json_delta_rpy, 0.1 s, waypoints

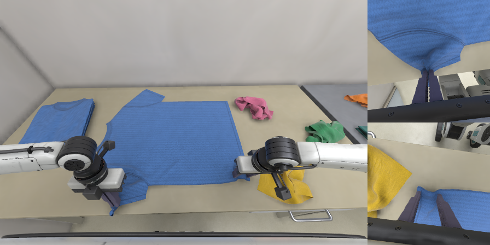R 337 -233 817, 14 0 -99, -1 100 0, 44. L 235 236 837, -21 0 -98, 2 -100 0, 4. Base. Head 0 50. Camera 147 0 1367, 64 0 -77, 0 -100 0

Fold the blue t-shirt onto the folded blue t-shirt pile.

{"right": {"position": {"x": -1.0, "y": -3.0, "z": 0.0}, "rotation": {"roll": -0.1, "pitch": -0.4, "yaw": 0.1}, "grip": 0.42}, "left": {"position": {"x": 0.6, "y": 0.0, "z": 0.6}, "grip": 0.01}, "head": {"pan": -0.3, "tilt": -0.1}}
